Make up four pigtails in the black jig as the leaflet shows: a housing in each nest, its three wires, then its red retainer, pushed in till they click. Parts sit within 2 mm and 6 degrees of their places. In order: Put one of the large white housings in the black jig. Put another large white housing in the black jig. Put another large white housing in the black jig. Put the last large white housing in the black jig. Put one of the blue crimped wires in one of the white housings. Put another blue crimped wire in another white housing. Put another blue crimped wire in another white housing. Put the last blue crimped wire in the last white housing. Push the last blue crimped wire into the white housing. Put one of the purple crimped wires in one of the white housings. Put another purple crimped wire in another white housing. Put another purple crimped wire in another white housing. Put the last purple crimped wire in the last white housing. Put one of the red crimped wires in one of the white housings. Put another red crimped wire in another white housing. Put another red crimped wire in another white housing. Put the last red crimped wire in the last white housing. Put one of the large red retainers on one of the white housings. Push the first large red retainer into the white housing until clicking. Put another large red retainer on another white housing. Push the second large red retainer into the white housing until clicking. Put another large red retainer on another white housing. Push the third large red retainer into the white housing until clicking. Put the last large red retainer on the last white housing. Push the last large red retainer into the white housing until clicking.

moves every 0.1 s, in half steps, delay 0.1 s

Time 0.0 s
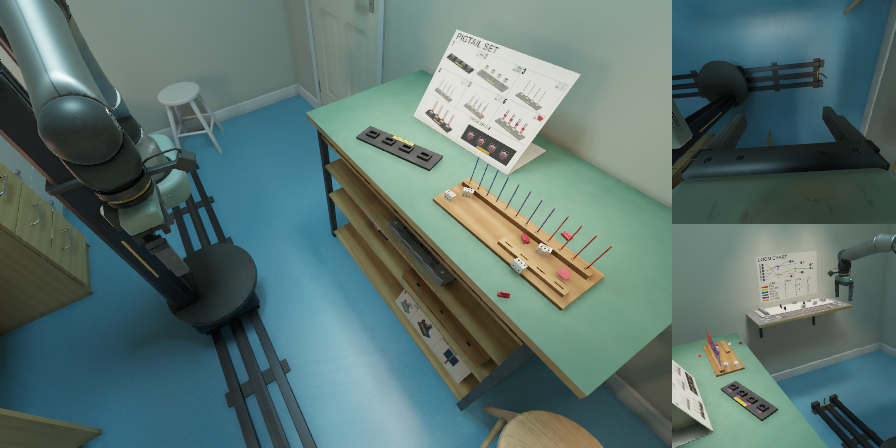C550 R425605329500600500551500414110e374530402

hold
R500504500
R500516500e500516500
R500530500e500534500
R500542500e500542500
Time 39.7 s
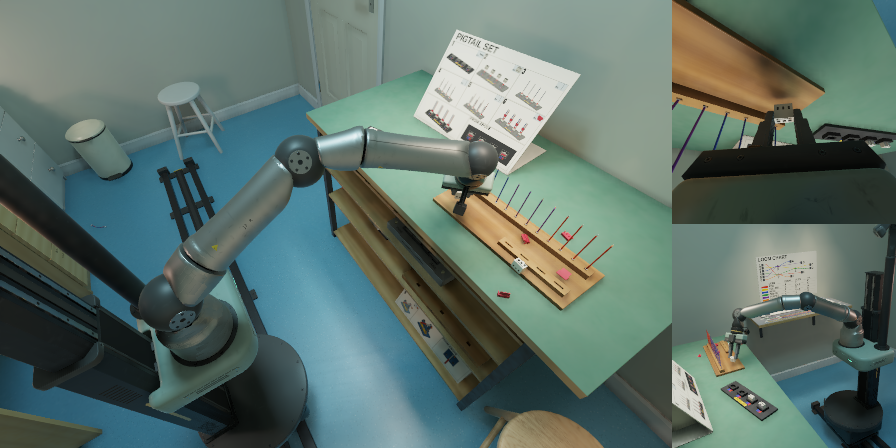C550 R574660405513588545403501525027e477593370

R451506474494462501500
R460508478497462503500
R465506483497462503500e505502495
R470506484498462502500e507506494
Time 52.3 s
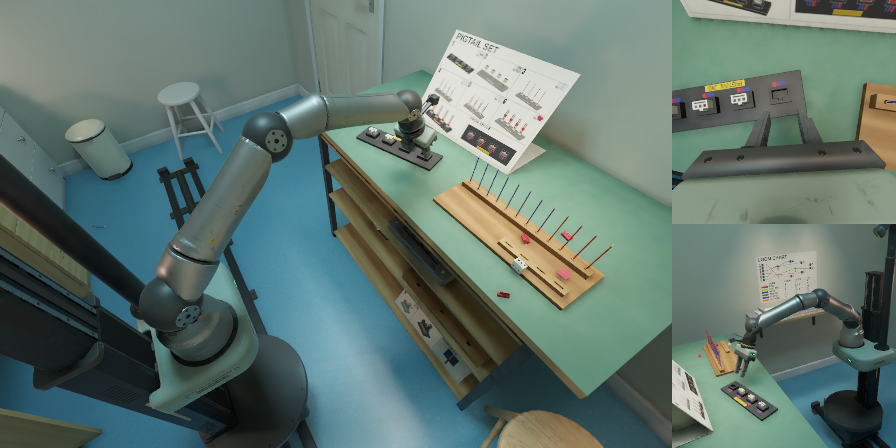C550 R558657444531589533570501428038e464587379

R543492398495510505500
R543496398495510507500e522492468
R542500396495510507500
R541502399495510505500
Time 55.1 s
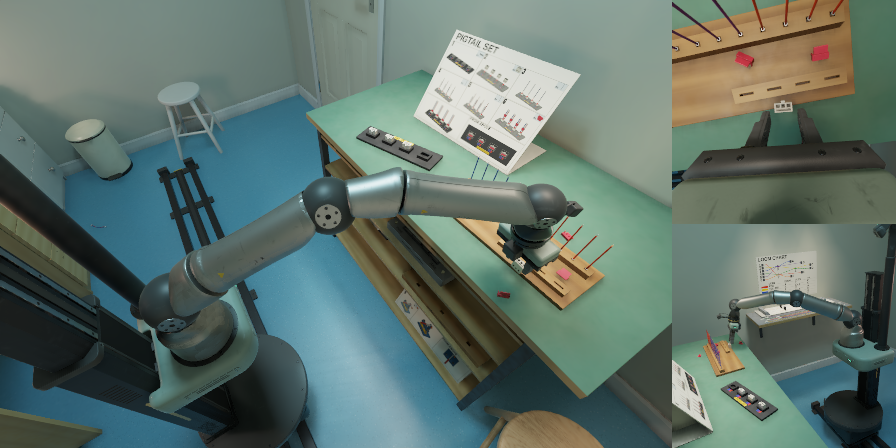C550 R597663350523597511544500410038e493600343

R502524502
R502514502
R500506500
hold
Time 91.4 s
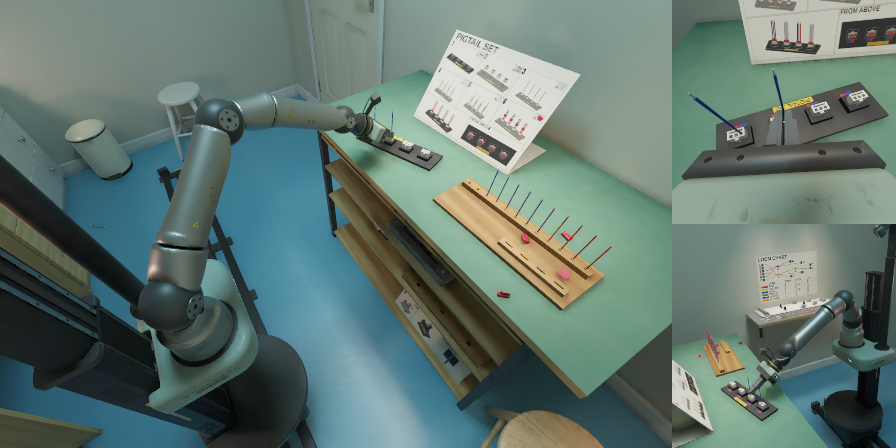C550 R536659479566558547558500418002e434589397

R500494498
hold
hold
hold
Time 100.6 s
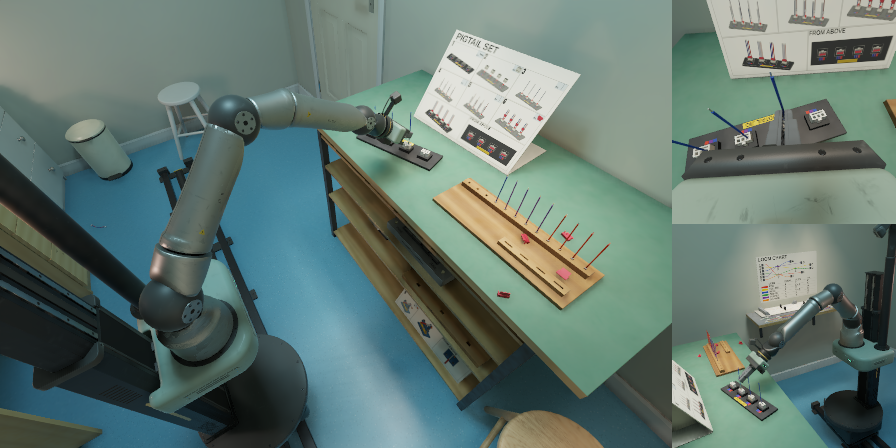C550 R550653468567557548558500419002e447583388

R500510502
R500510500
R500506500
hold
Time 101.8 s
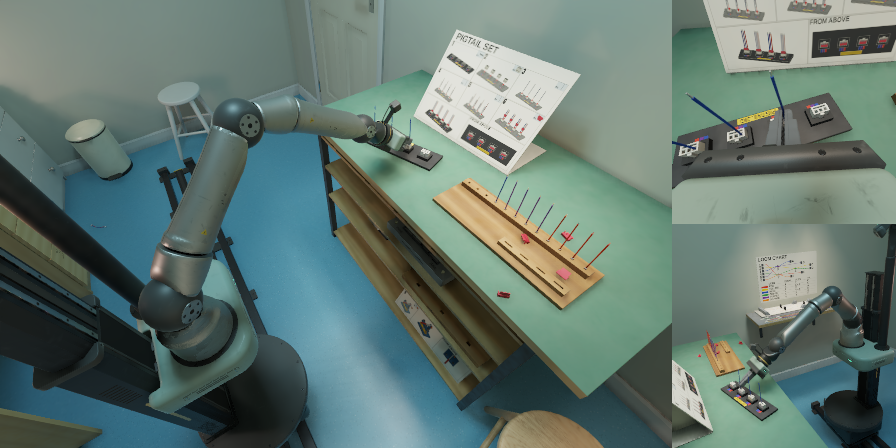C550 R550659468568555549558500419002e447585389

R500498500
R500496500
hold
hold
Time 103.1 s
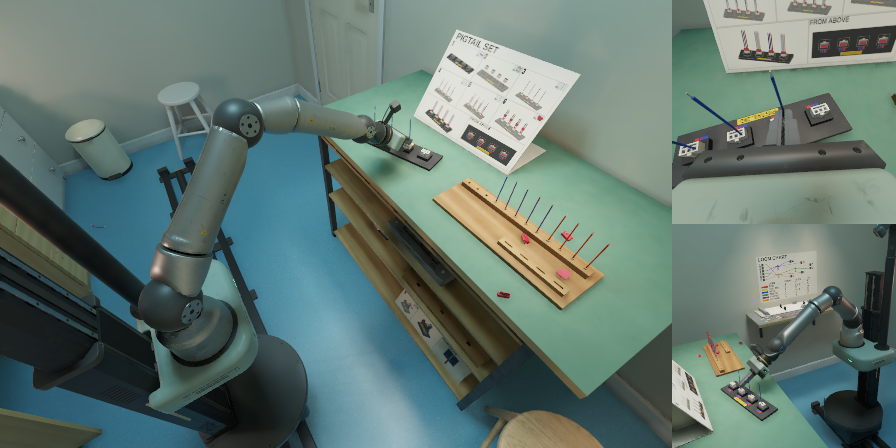C550 R550659468568555549558500419002e447586390

R500510500
R500502500
R500494500
hold
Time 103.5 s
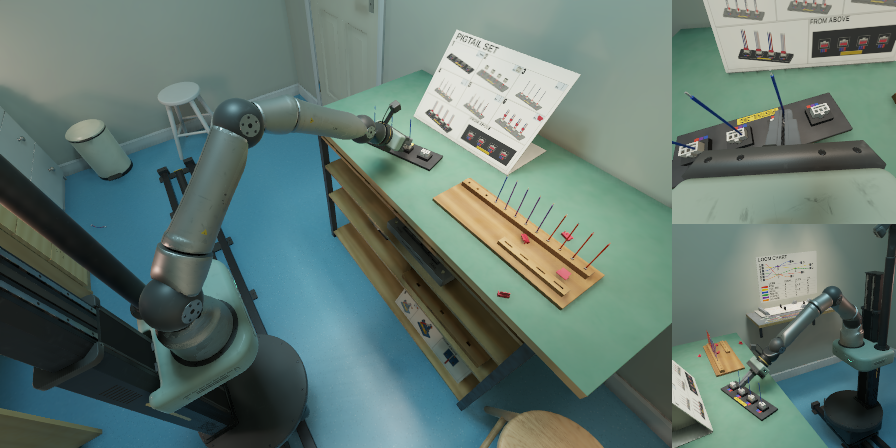C550 R550659468567556548558500419002e447585389

hold
hold
R500498500
hold
hold
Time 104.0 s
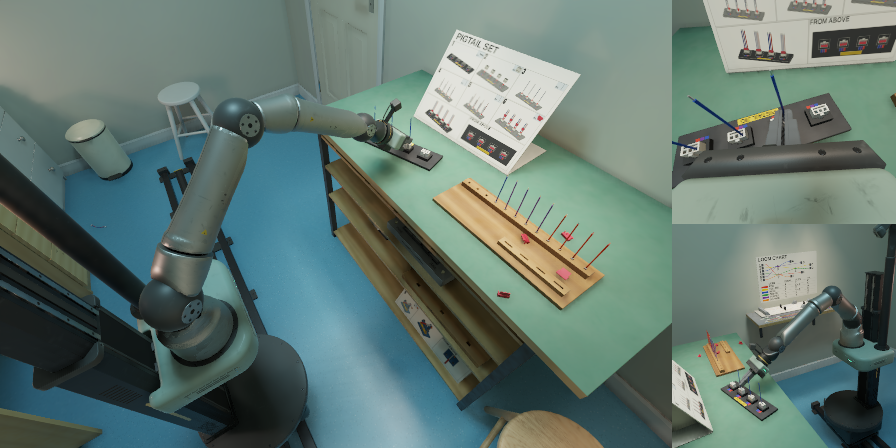C550 R550658468567557548558500419002e447585389

hold
R500504500
R500506500500500500510
hold
hold
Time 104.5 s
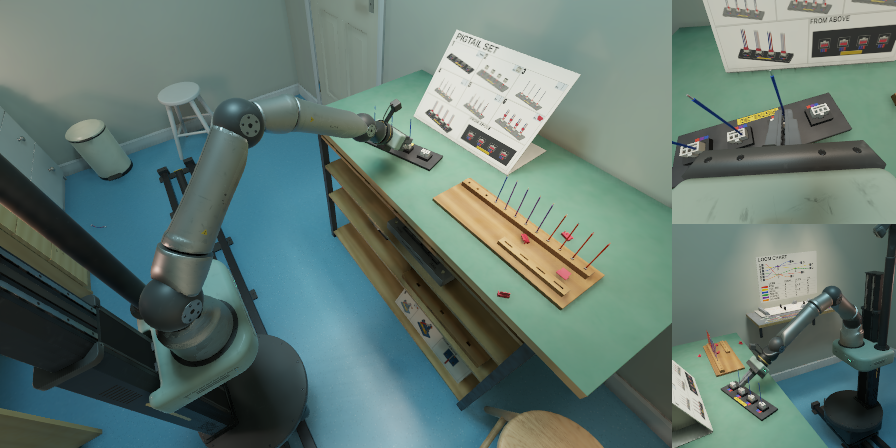C550 R550659468567557548558500419012e447585389

hold
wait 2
R490496484
R486492464
R512492442500502500500
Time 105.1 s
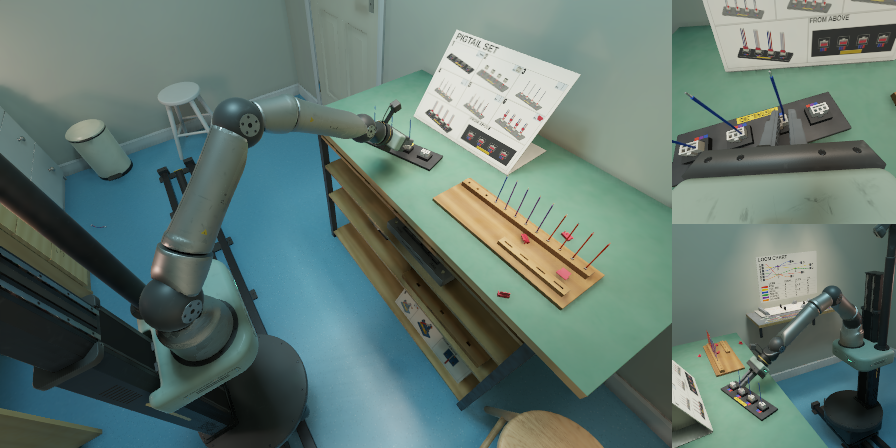C550 R549658465567557548558500419012e446582387

R545500428500504500500
R560502421500504500500
R560500421
R562502420500502500500
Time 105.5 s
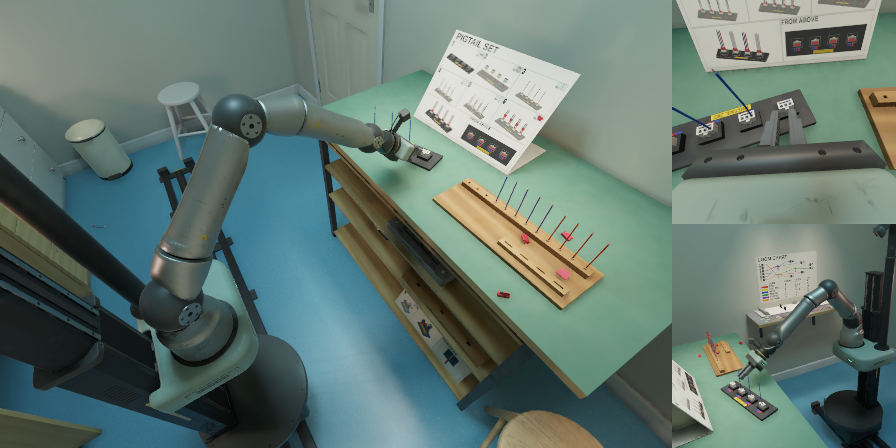C550 R558658450568556546556500417012e456578376

R564504420500504500500
R562502420
R562500420500502500500
R562500420500504500500
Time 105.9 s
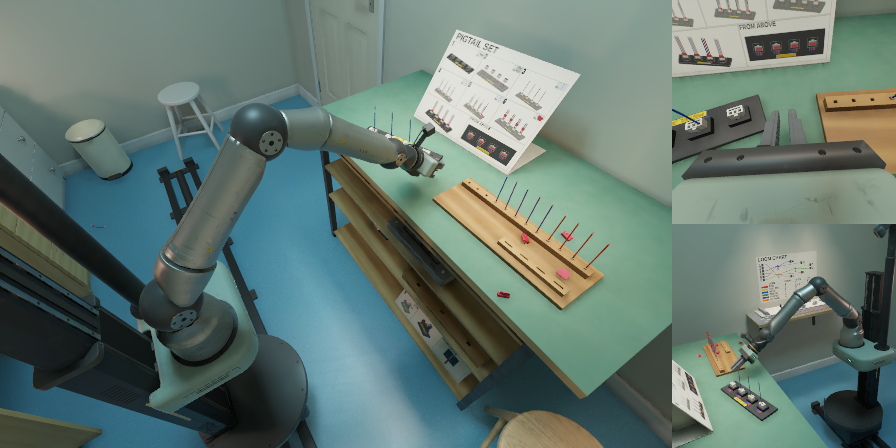C550 R572659432569556545554499416012e468577362

R560502421
R562502420502502500500
R562502420502504500500
R559502423
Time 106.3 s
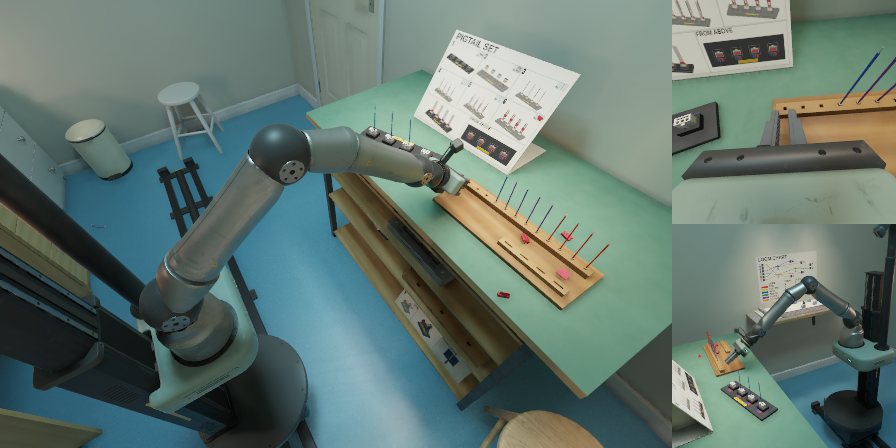C550 R586659414571556543552500415012e478579348

R556502428500502500500
R547502444
R532504470
R517502486
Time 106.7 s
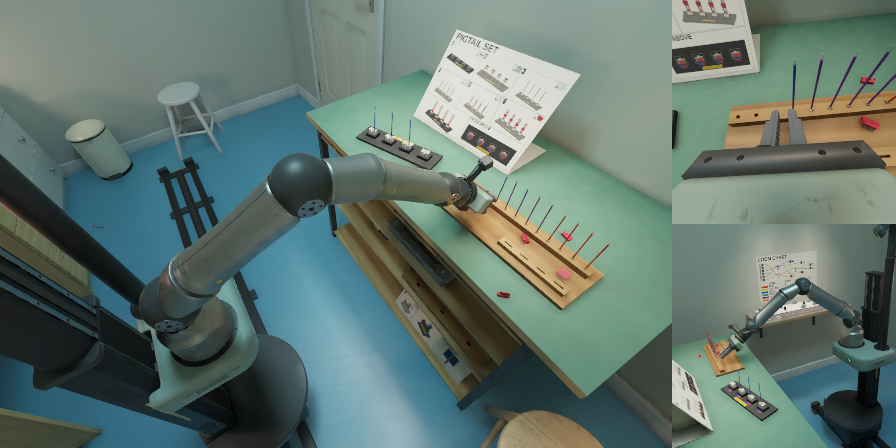C550 R596659401571556542551500414012e485584337

hold
R500500500500502500500
hold
hold
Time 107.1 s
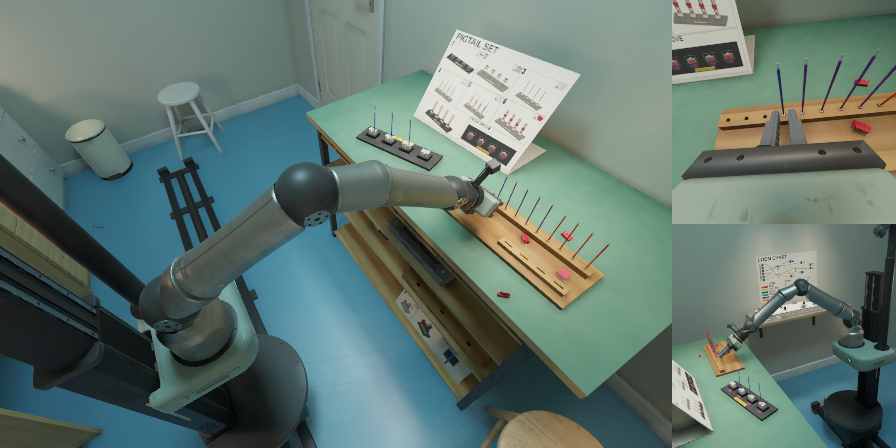C550 R598660399571556542551500414012e486584337

hold
hold
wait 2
R505500505
R510500510500498500500
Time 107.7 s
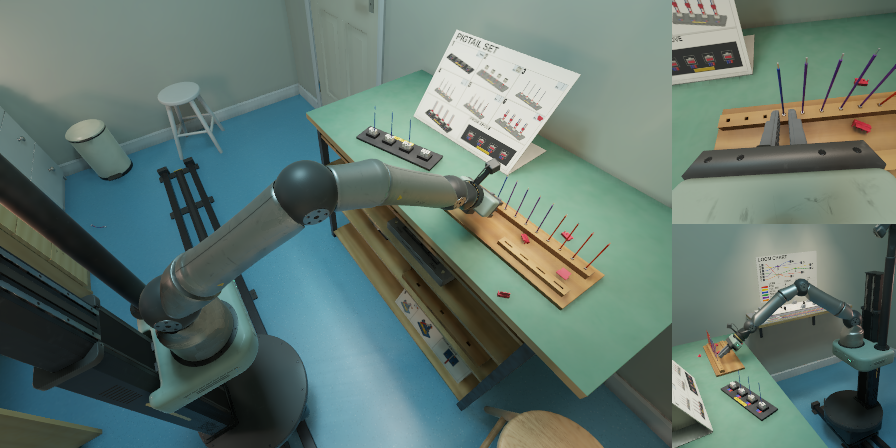C550 R598659400572556542550500414012e486584337

R510502510
R509504504
hold
R502500502
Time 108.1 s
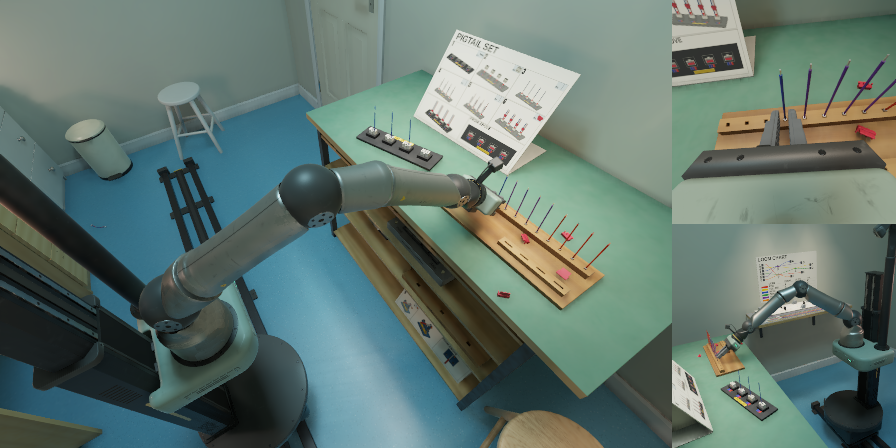C550 R600660401571556542551500414012e487587337

R500500500500500500488
hold
hold
R500500500
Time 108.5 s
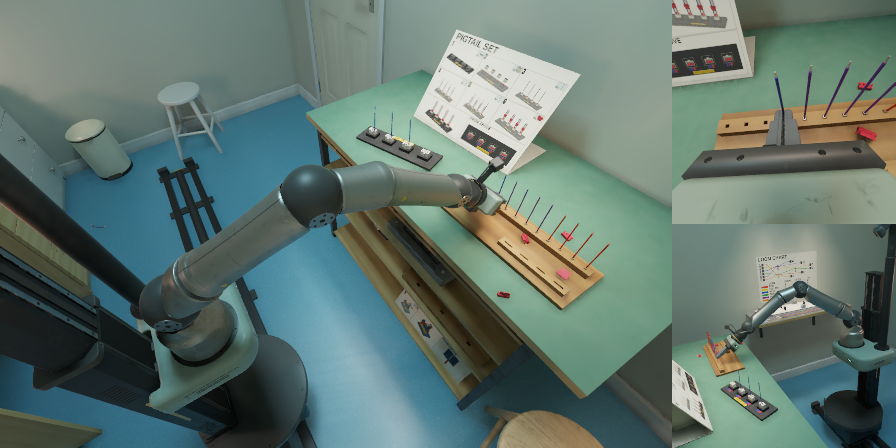C550 R600660401571556542551500414002e487587337

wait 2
R500488500
R500478500
R498472498
R496476501
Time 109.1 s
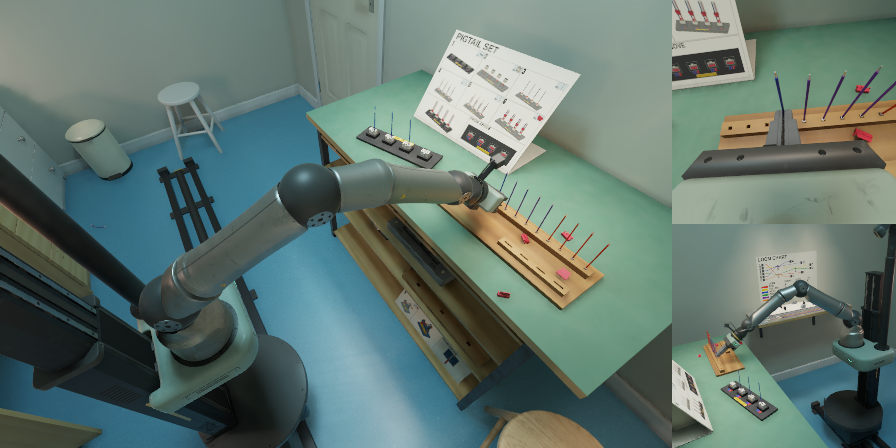C550 R600656401571556542551500414002e486585337

R486474509
R472474523
R454482549
R443494574
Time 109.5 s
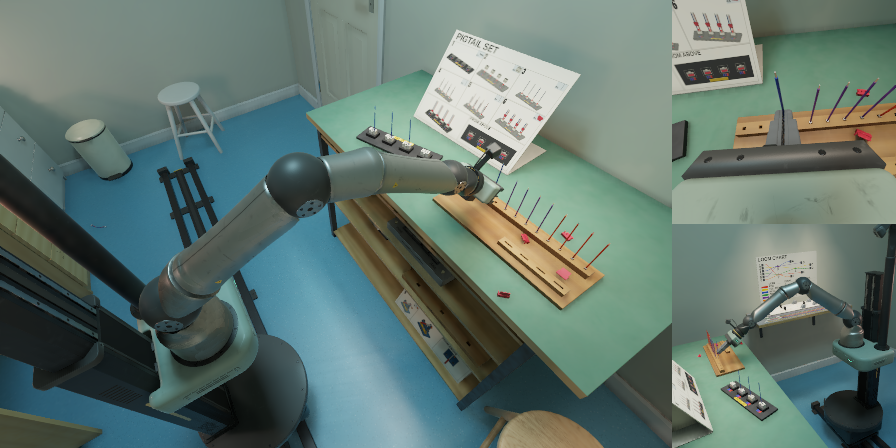C550 R594651407571556543551500414002e481580341

R438500588498502502500
R436500590
R436500590
R436500588498500500500
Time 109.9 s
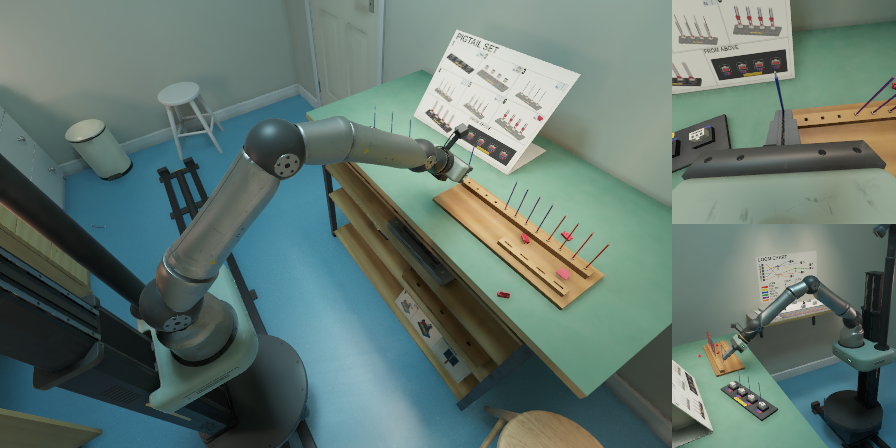C550 R580651427571557542551500414002e469577360

R436500588498500502500
R436500588
R438502588
R443502583498500500500
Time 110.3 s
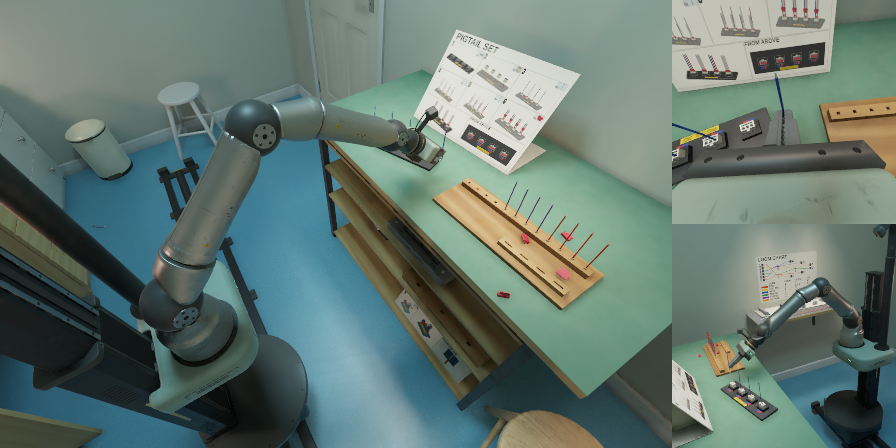C550 R566651446570558542551500414002e457578376

R469508564
R497510542
R507510521
hold
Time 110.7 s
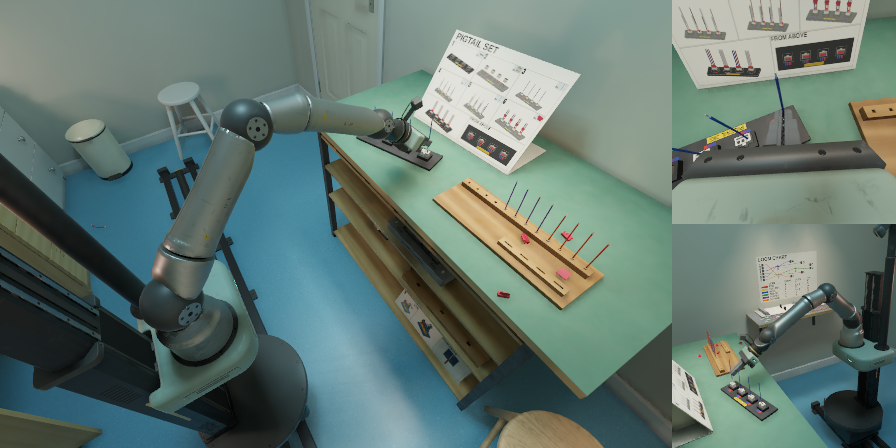C550 R563653456570559541551499414002e454584384

hold
hold
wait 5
R502502500500500502500
R504502499501500504500
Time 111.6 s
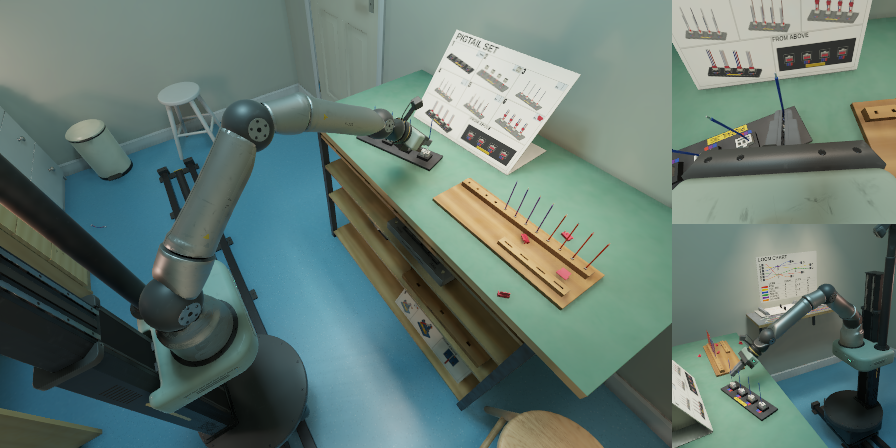C550 R563653456570559541551500414002e454584383

R502506498
R498508500
R500510500
R500510500
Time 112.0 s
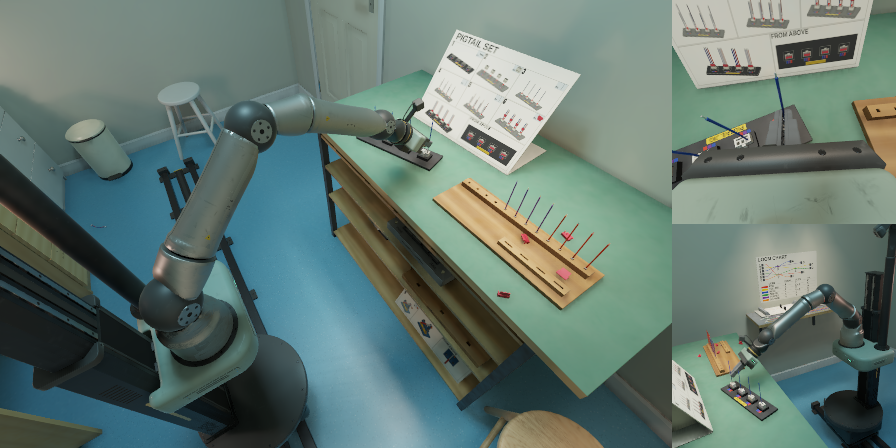C550 R563655456569560541551501414002e455584383

R500506500
hold
hold
hold
R500508500
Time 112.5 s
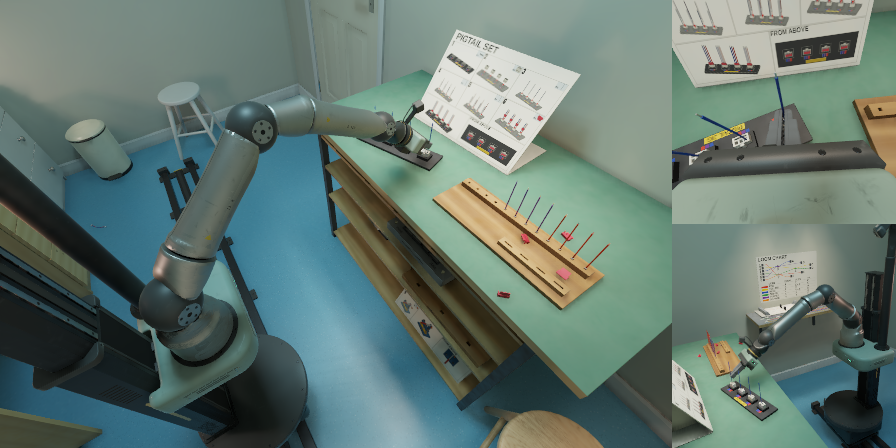C550 R563655456569560541551501414002e455584383

R500518500
R500522500
R500520500
R500520500
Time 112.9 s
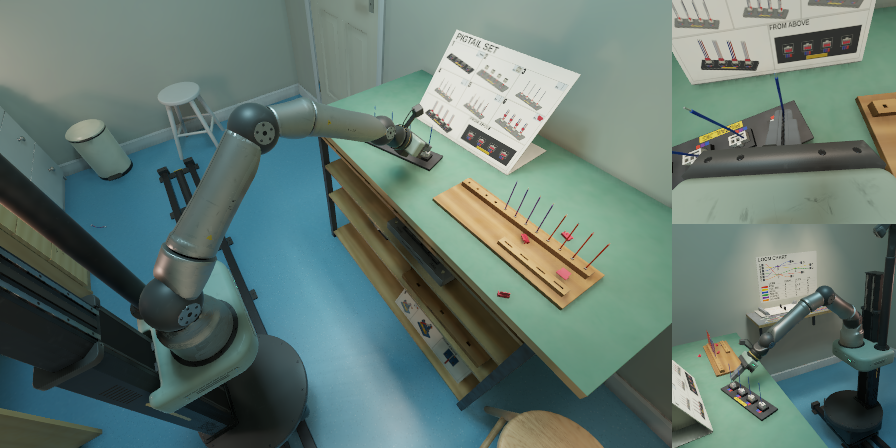C550 R563659456569559542551501414002e456586384

R500520500500500500500
R500508500
R500498500
R500494500
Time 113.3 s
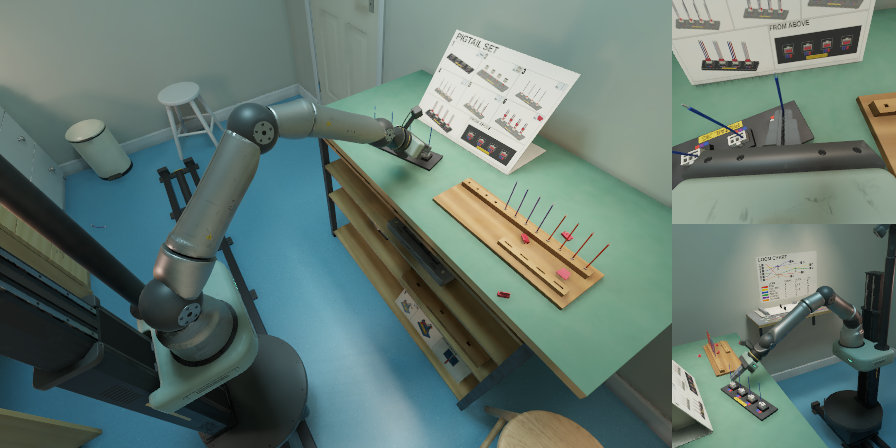C550 R563659456569559542551501414002e456586384

hold
R500498500
hold
hold
R500504500
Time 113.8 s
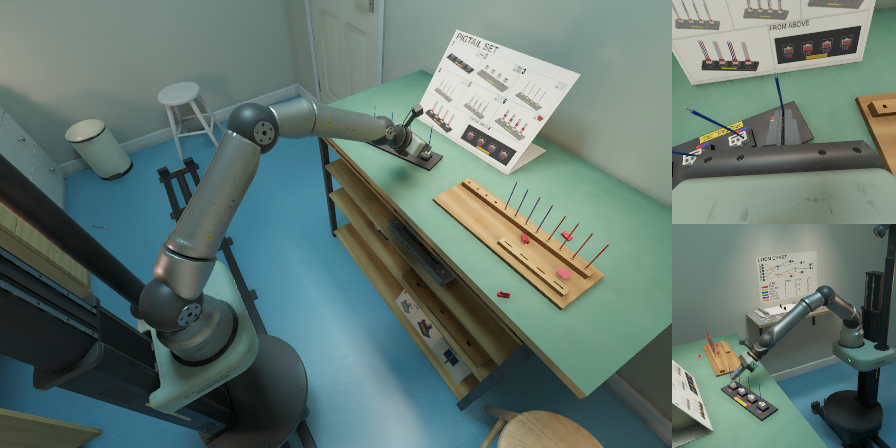C550 R563658456569559542551501414002e456585384

R500506500500500500510
hold
hold
hold
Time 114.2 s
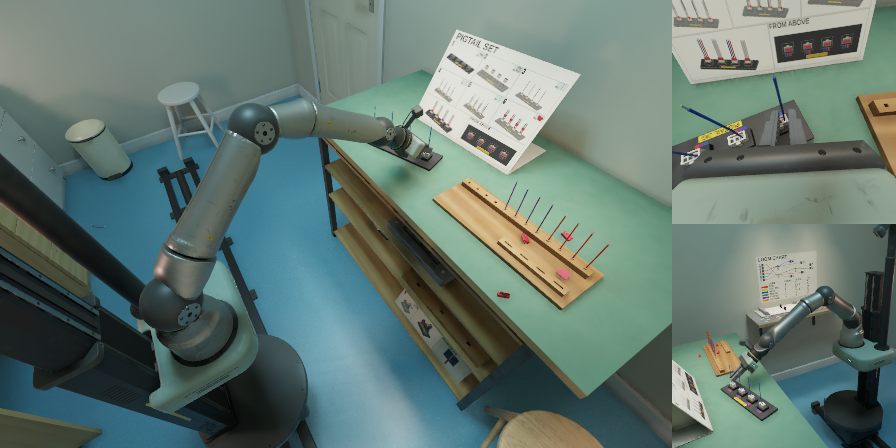C550 R563659456569559542551501414012e456586384

hold
hold
R500498500
R500496500500500500488
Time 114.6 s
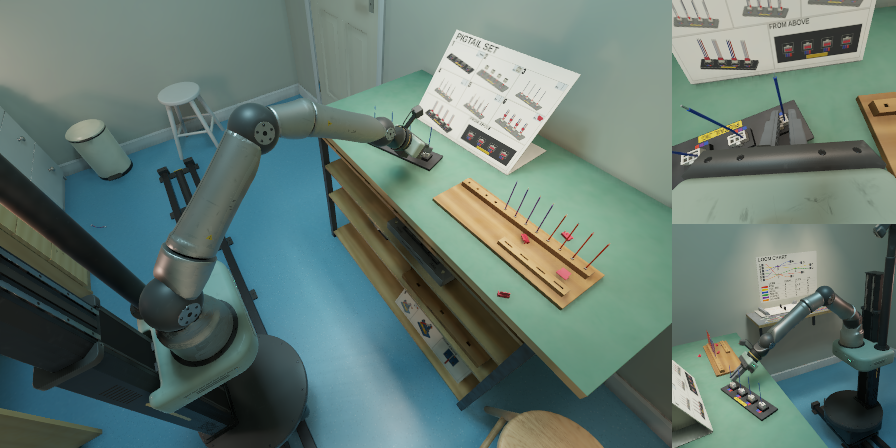C550 R563659456569559542551501414012e456586384

hold
hold
hold
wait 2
R500508500
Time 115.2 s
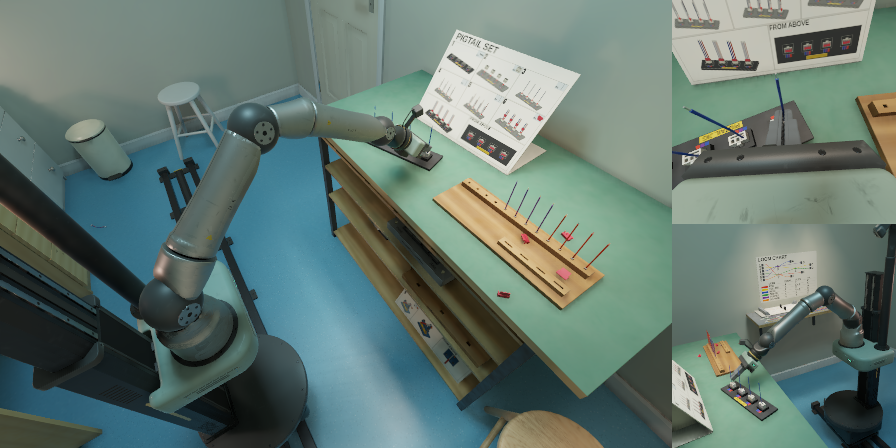C550 R563658456569559542551501414002e456586384

R500516500
R500524500
R500530500
R500522500
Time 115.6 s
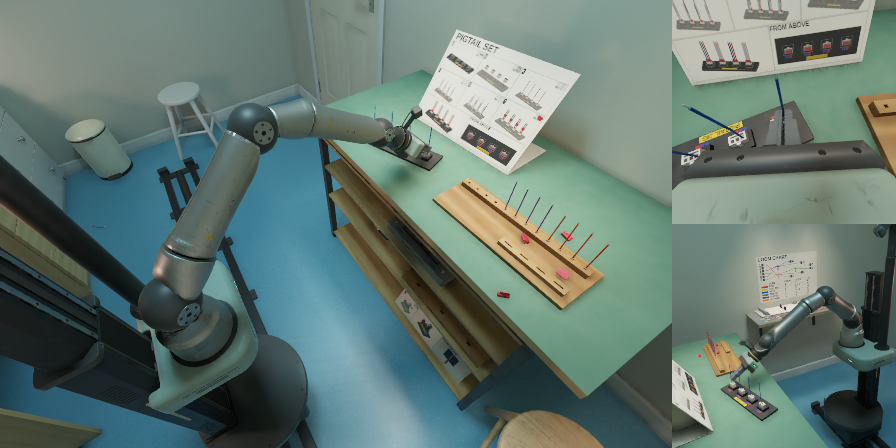C550 R563659456570557543551501414002e455586385

R500512500
R500504500
R500496498
hold
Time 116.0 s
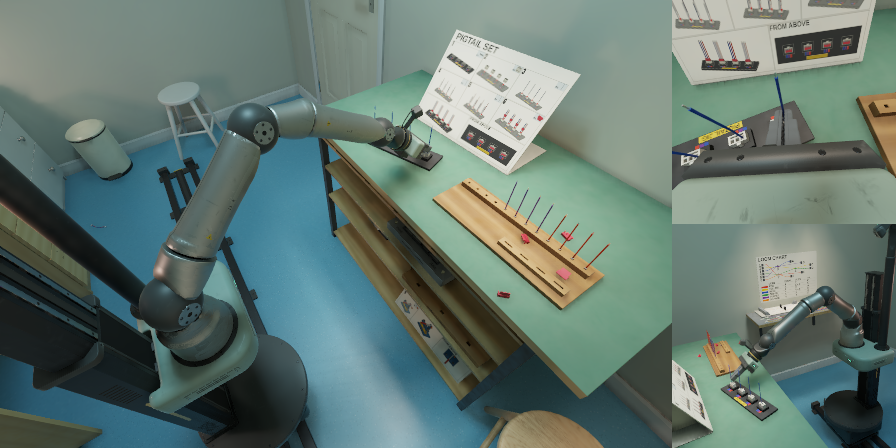C550 R563659456569559542551501414002e456586384

R500496498
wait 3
R500502500
R500504500500500500510
hold
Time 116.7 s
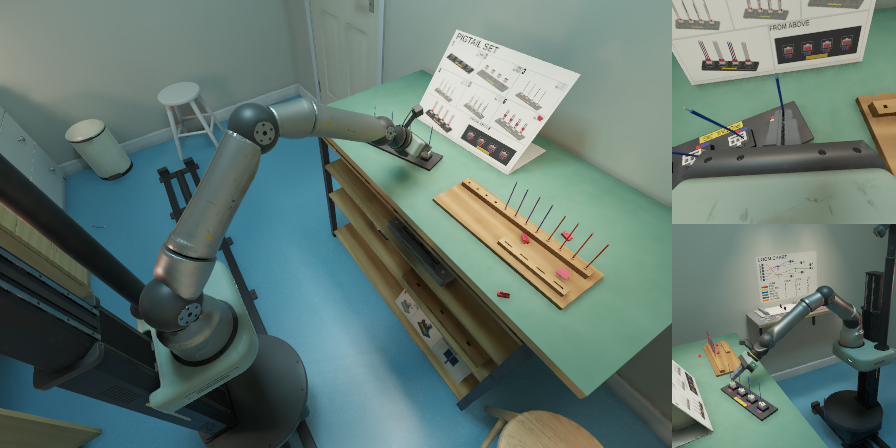C550 R563658456569559542551501414002e456586384

R500502500
hold
hold
hold
R488496484
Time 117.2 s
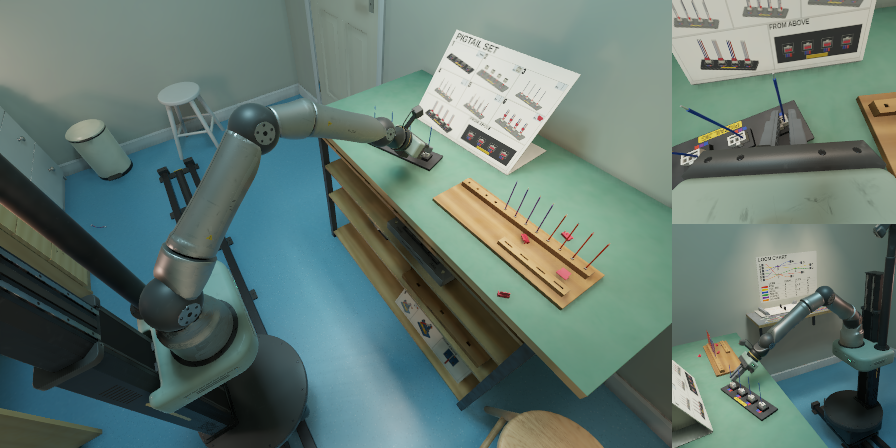C550 R563659456569559542551501414012e456586384

R484490465500502500500
R508492443500504500500
R541500425500506500500
R557504415500508498500
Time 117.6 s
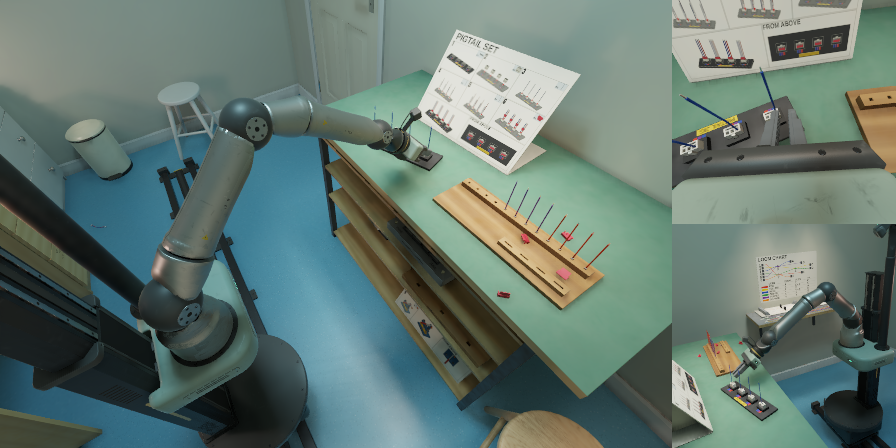C550 R564658447570559540549501413012e457580379

R559502415500508498500
R559504417500506500500
R561500415500506498500
R559500415502508498500
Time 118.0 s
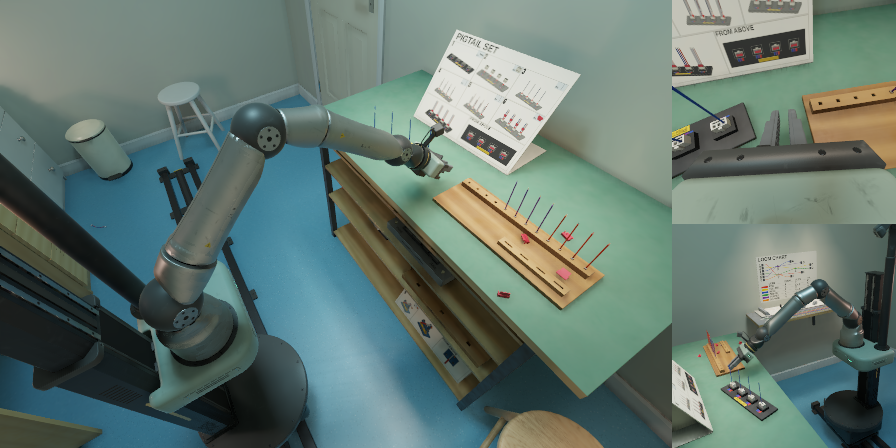C550 R577658428573558536544500410012e466579369

R557502415502508498500
R558502413500506498500
R557502417500506498500
R557502417500508498500
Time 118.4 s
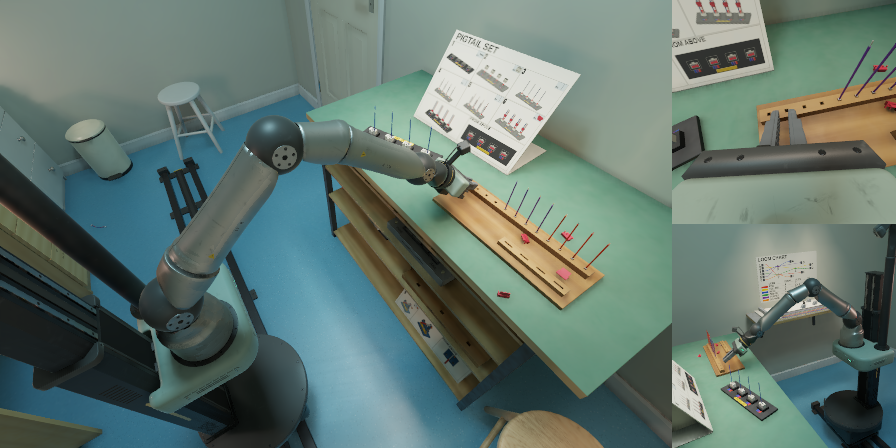C550 R590659409576557532540500408012e474580357

R554504422500506500500
R545504443502504500500
R533502464
R515500486500502498500
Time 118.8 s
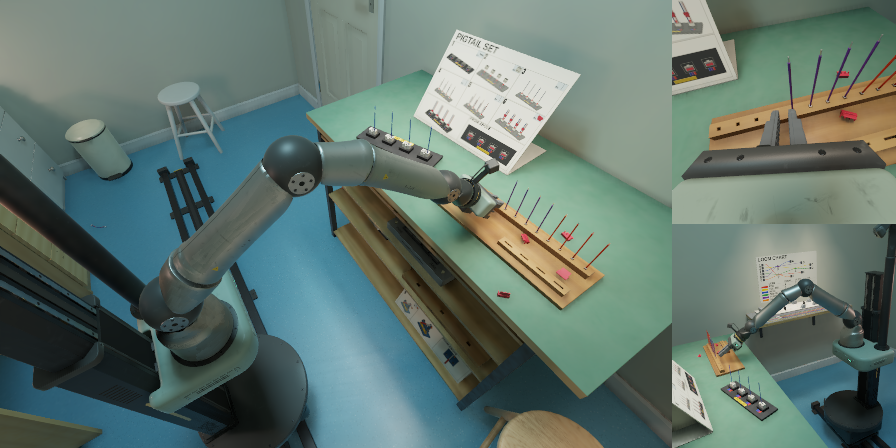C550 R600659394577556530535500407012e481583348

hold
hold
hold
hold
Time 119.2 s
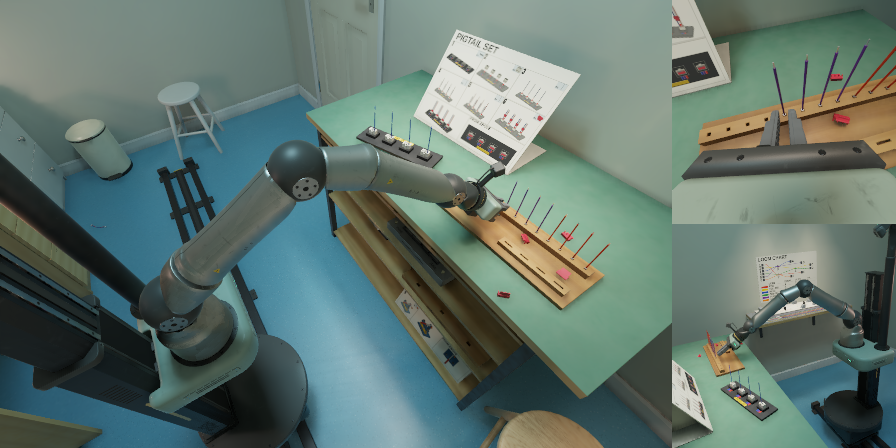C550 R602659393578556529535500406012e481583349

hold
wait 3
R507502503
R511504504500498502500
R513504505
